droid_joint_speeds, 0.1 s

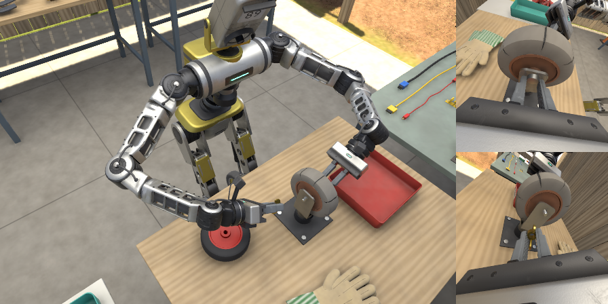R joints 56 60 -56 93 -44 50 -114, 513 -166 131, 27 91 -31, 73 1 68, 17. L joints 79 27 -70 73 -63 63 -51, 545 -9 149, 2 -82 -57, -100 -3 0, 23. Torso joints 369. Base. Camera 777 -563 918, -50 40 -77, 59 81 3

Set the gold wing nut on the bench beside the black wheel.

[0.64, 0.44, -0.68, 0.79, -1.22, -0.36, 2.15, 1.00, 0.00, 0.00, 0.00, 0.00, 0.00, 0.00, 0.00, 1.00, 0.000, 0.000, 0.000, 0.00]
